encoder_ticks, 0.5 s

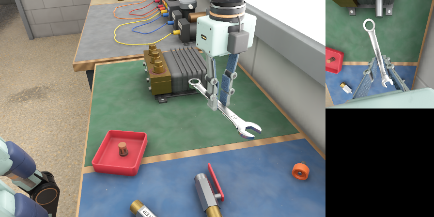R joints 17 54 -26 74 25 58 49, 543 -321 949, -1 0 -100, 99 -11 -1, 20. Torso joints 431. Base. Camera 200 -681 1275, 39 71 -58, 86 -51 -6
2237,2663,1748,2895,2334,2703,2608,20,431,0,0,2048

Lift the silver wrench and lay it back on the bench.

2274,2801,1714,2723,2395,2742,2840,0,431,0,0,2048
